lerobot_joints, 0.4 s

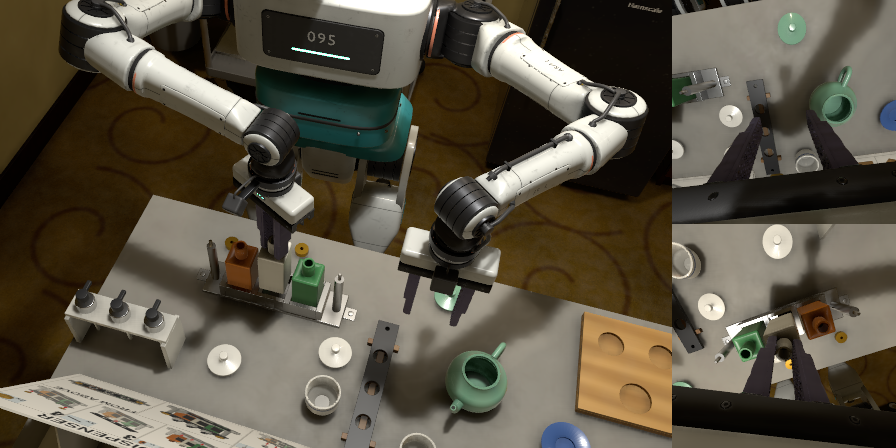R joints 111 13 -103 93 -70 82 -73, 429 -9 161, 0 0 -100, -52 -86 0, 21. L joints 106 46 -97 90 101 -95 40, 500 260 181, 0 0 -100, 6 100 0, 61. Torso joints 328. Base. Camera 1049 179 1110, -58 -8 -81, -21 98 5
{"right_j1.pos": 110.7, "right_j2.pos": 13.0, "right_j3.pos": -102.9, "right_j4.pos": 92.8, "right_j5.pos": -70.2, "right_j6.pos": 81.8, "right_j7.pos": -72.7, "right_grip.pos": 17, "left_j1.pos": 105.6, "left_j2.pos": 46.3, "left_j3.pos": -96.6, "left_j4.pos": 90.0, "left_j5.pos": 100.8, "left_j6.pos": -94.8, "left_j7.pos": 40.3, "left_grip.pos": 48, "t1.pos": 328.2, "forward.pos": 0.0, "left.pos": 0.0, "turn_left.pos": 0.0}

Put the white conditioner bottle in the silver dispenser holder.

{"right_j1.pos": 108.4, "right_j2.pos": 12.8, "right_j3.pos": -104.4, "right_j4.pos": 93.3, "right_j5.pos": -72.5, "right_j6.pos": 79.6, "right_j7.pos": -72.2, "right_grip.pos": 0, "left_j1.pos": 105.6, "left_j2.pos": 46.3, "left_j3.pos": -96.6, "left_j4.pos": 90.0, "left_j5.pos": 100.8, "left_j6.pos": -94.8, "left_j7.pos": 40.3, "left_grip.pos": 48, "t1.pos": 328.2, "forward.pos": 0.0, "left.pos": 0.0, "turn_left.pos": 0.0}
